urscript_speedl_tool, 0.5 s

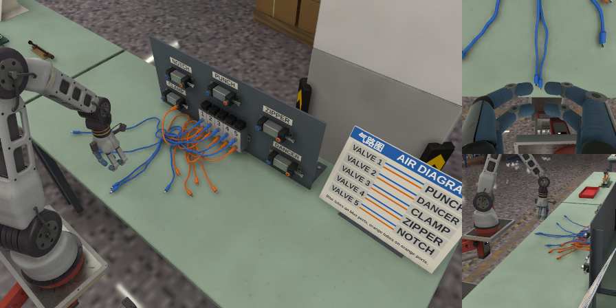R -447 976 835, -2 100 -8, 80 -4 -60, 15, tips 18 -15 131, 18 16 131, -18 15 131, -18 -15 131. Base. Camera 1089, -2 74 67, 100 2 0

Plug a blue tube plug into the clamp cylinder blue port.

speedl(in_tool([0.029, -0.011, 0.189, -0.46, 0.12, 0.14]), a=5)
rq_move(225)
set_thumb([0.000, 0.000, 0.000])
set_index([0.000, 0.000, 0.000])
set_middle([0.000, 0.000, 0.000])
set_ring([0.000, 0.000, 0.000])
set_base([0.000, 0.000, 0.000])
